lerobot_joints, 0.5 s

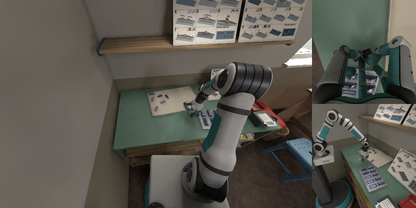R joints 16 31 110 10 46 23, 527 -103 69, -7 14 -99, 69 -71 -15, 11, tips 0 -18 143, 25 -8 108, 4 9 144, -12 6 145, -25 -9 108. Torso joints 652. Base. Camera 20 187 794, 64 1 -77, 1 -100 0
{"j1.pos": 16.1, "j2.pos": 30.5, "j3.pos": 109.6, "j4.pos": 9.6, "j5.pos": 46.2, "j6.pos": 22.7, "grip.pos": 7, "thumb_x.pos": 0.0, "thumb_y.pos": -18.1, "thumb_z.pos": 143.5, "index_x.pos": 25.3, "index_y.pos": -8.1, "index_z.pos": 108.2, "middle_x.pos": 4.2, "middle_y.pos": 8.6, "middle_z.pos": 144.1, "ring_x.pos": -11.8, "ring_y.pos": 5.5, "ring_z.pos": 145.2, "little_x.pos": -25.4, "little_y.pos": -8.7, "little_z.pos": 108.3, "t1.pos": 652.1, "forward.pos": 0.0, "left.pos": 0.0, "turn_left.pos": 0.0}

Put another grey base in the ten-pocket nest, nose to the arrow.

{"j1.pos": 34.4, "j2.pos": 33.4, "j3.pos": 104.9, "j4.pos": 13.6, "j5.pos": 47.5, "j6.pos": 31.7, "grip.pos": 0, "thumb_x.pos": 0.0, "thumb_y.pos": -9.6, "thumb_z.pos": 138.8, "index_x.pos": 25.4, "index_y.pos": -8.1, "index_z.pos": 108.1, "middle_x.pos": 3.0, "middle_y.pos": 2.3, "middle_z.pos": 140.8, "ring_x.pos": -6.8, "ring_y.pos": -4.0, "ring_z.pos": 139.0, "little_x.pos": -25.6, "little_y.pos": -8.5, "little_z.pos": 109.0, "t1.pos": 652.1, "forward.pos": 0.0, "left.pos": -0.2, "turn_left.pos": 0.0}
